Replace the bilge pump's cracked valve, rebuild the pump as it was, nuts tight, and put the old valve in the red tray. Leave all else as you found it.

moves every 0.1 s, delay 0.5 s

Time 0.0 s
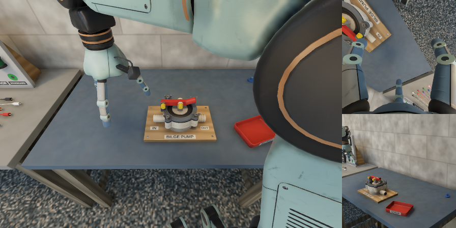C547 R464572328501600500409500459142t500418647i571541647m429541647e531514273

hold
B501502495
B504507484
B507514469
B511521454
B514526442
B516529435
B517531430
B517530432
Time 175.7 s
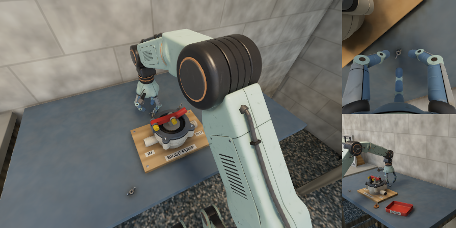C547 R477626375500600499424500565048t500468647i528516646m472517646e519535305

R501516498499499501500
R500518498t500513500i490494500m510494500
R500515499500500500500t500506500i490494500m510494500
R500508500t500505500i496497500m509495500
Rt500504500i495497500m504498500
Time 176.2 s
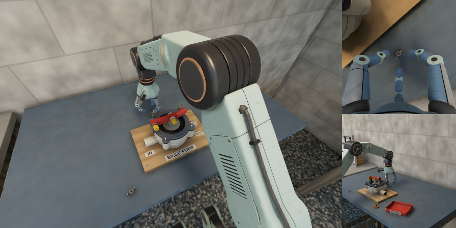C547 R477628376500600500425500566048t500468647i528516646m472517646e519536305

Rt500502499i498499499m501499499
Rt500505498i493496497m505497497
hold
Rt500505498m505497498
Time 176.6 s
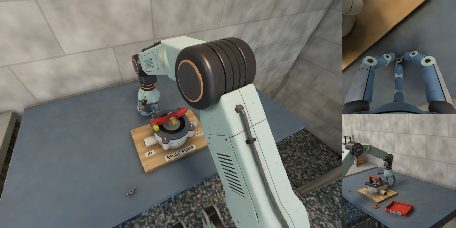C547 R477634375499600499424500565024t500482647i518510647m481511646e518537306

R500500500t500505498i497498499m505496498
Rm504496498
hold
Rm504495498
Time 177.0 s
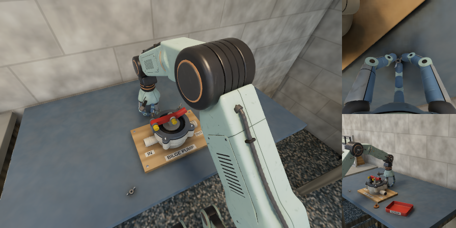C547 R477635375499600500424500565013t500485647i512507646m487508646e518537306

hold
R500499500
R500493500
R501485499
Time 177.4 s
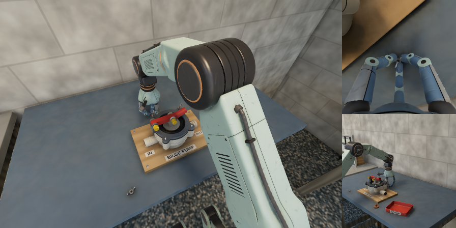C547 R477635375499600500424500565010t500486646i510506646m488508646e518537306

R504472497500499500500
R508461493500498500500
R514456487500498500500
R520455482500498500500
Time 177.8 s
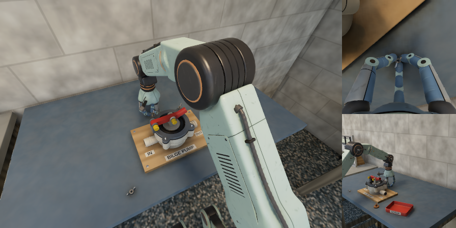C547 R477635375499600500424500565010t500486647i510506646m488507646e518537306

R526459478500497500500
R529463475t500506497i499498499m504494497
R532468472499498499500
R534472469499497499500
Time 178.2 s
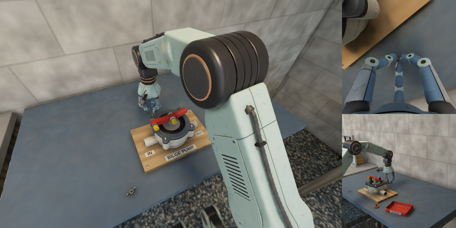C547 R479624373499600500423500564010t500486647i510506646m488507646e521533302

R536478467
R538484467499498500500
R539492466499497499500
R538501466
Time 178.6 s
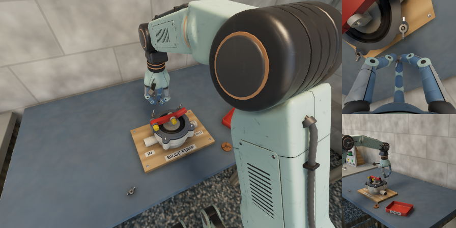C547 R488607366499600501421499562010t500486647i510506646m488507646e529521289

R531515473500498499500
R522527481500498500500
R512527490
R504519497
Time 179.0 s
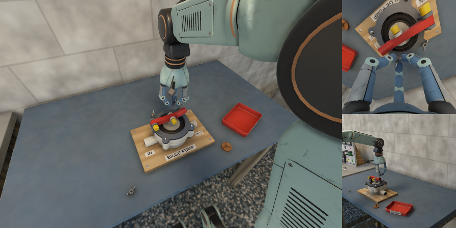C547 R505595350499600500419499559010t500486646i510506646m488507646e539512272

R500510500
hold
R500500500
hold
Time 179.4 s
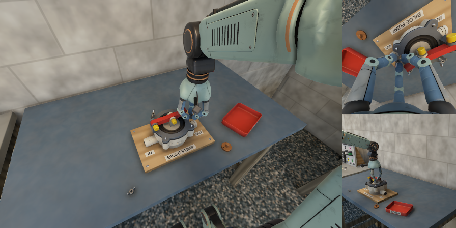C547 R518599339499600501417499556010t500486646i510506646m488507646e544509259

hold
hold
hold
R499501499t499505498i500498500
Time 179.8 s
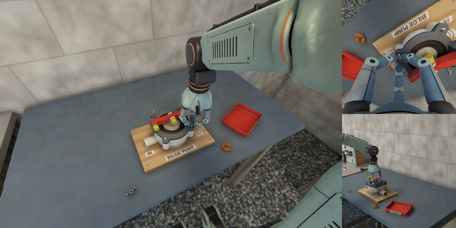C547 R520606337499600500417499556010t500486646i510506646m488507646e544510260

R498502499
R498503500
R499503500
R500503500500502500500
R500503500500506500500
R500503500500511500500
R500502500500513500500
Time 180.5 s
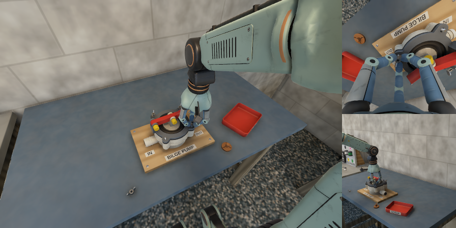C547 R519607337499600500417499556011t500486647i511506646m488507646e544510260

R500501500500509500500
hold
hold
Rt500504498m502496498
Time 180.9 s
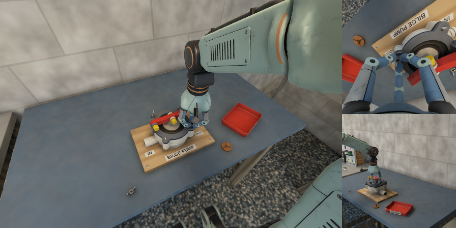C547 R519608337499600500421500561011t500486647i511506646m488507646e544510261

Rt500501499i500500499m501498499
Rt500499500i501501500m499500500
R500499500t500497500i503502500m497501500
R500491500t500495500i505503500m495502500
R498483498t500484500i515509500m484508500
R490480489i514509501m484508500
R480483480m490505500
R471491472500501500500
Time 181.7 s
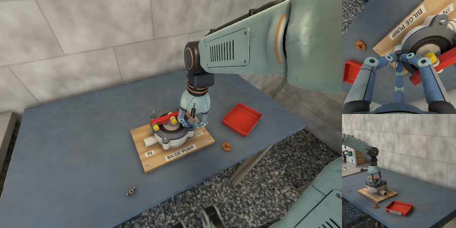C547 R519608337499600500428500569012t500485646i511506646m488508646e544510261

R466501467499501500500i502501500
R464507465
R464511465499501500500
R465514465
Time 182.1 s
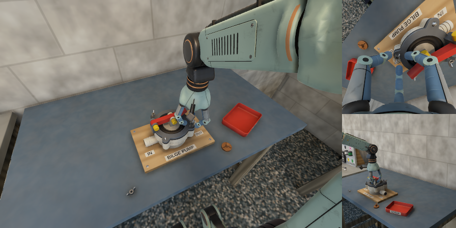C547 R517602335499600500428500569039t500471647i523513646m476514646e545509258

R465517465
R466519466
R466521466499501501500
R466522467
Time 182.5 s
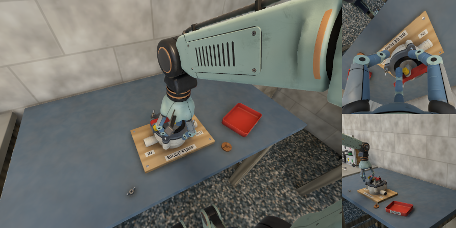C547 R505601324500600500428500570047t500468647i527516647m472516646e549509254

R467525468
R470528471499501501500
R474530474
R482527483
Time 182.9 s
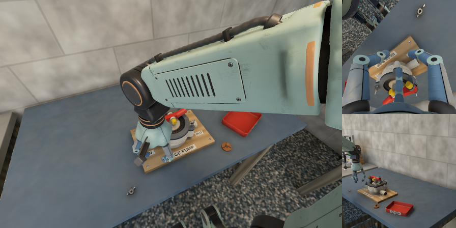C547 R488608306501600500429501570047t500468647i527516647m472516646e550509257

R490522491
R497512497
R500504499500500500500
hold
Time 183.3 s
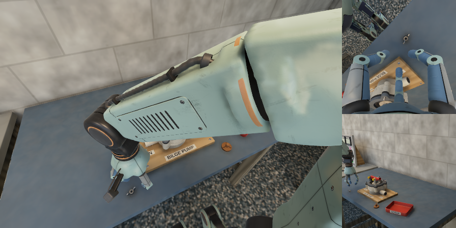C547 R474619292501600500430500572047t500468647i527516647m472516646e542510264

hold
hold
R499508500500499500500t500512500i490494500m509494500
R499515500500498501500
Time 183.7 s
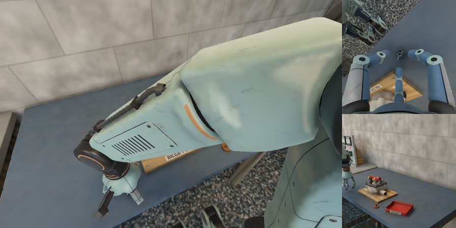C547 R469628287500600500430501572047t500468647i527516647m472516646e535512267

R500517500t500512500i489494500m510494500
R500515500i490494500m510494500
R500509500t500505500i495497500m504498500
R500503500t500505500i496497500m505498500
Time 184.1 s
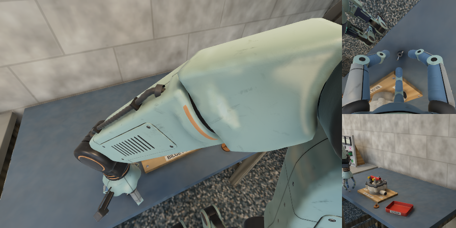C547 R469628287500600500430500572047t500469647i527516647m473516646e535512267

Rt500503499i496498498m503499499
Rt500505498i492496497m507496497
hold
Ri496496498
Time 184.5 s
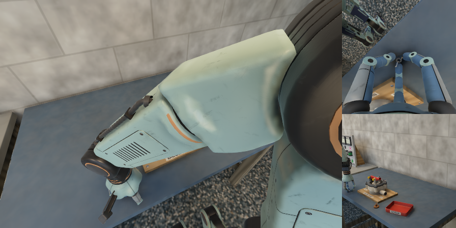C547 R469635287500600500429500571018t500483647i514508647m485508647e531513269

Ri497497498
hold
Rm504496498
hold
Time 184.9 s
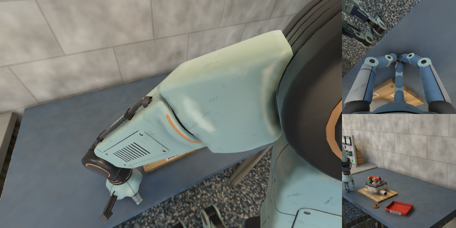C547 R469635287500600500429500571011t500486646i510506646m488507646e530513269

hold
R500500501
R501494501
R502486502i499498499m502496498
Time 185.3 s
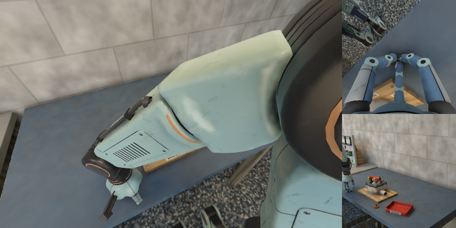C547 R469635287500600500429500571010t500486646i510506646m488507646e530513269

R507474508500499500500i500498500m501497499
R513464517500498500500
R519462525500497500500
R524464531500497499500t500505497i498497498m502496498
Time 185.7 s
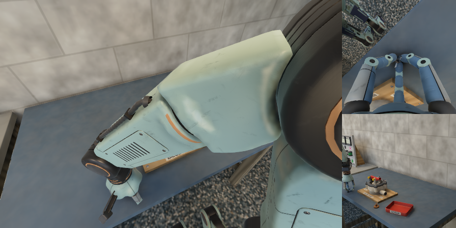C547 R469635287500600500429500571010t500485647i510506646m488507646e530513269

R527468535500497499500t500506497m503496498
R528472537501497499500
R529475539501497499500t500505498m503495498
R529478538500497499500
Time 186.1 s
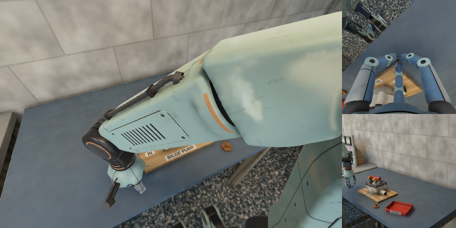C547 R473622293499600500428500569011t500485647i510506646m488507646e538511266

R526485535
R522492530501498499500
R513503518
R506510508
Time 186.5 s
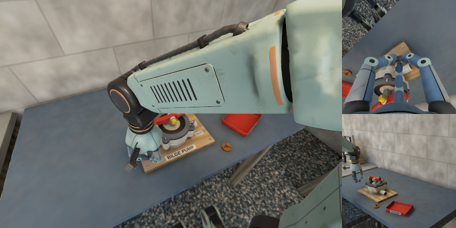C547 R485609308500600500424500565010t500486646i510506646m488507646e547509260

R501508502t500505498i500498500m502496498
Rt500504498m501497499
R500501500
hold
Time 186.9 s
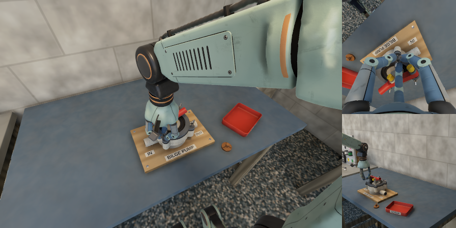C547 R495603322500600499422500563010t500485646i510506646m488506646e547509259

Rt500505498
hold
hold
R499501501
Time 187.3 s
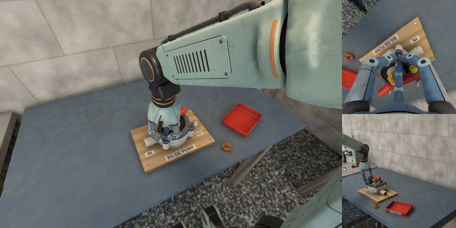C547 R496606323500600500422500563011t500485646i510506646m488506646e545509260

R498503501
R499504501
R500504500
R500503500500503501500
R500503500500506501500
R500503501500511500500
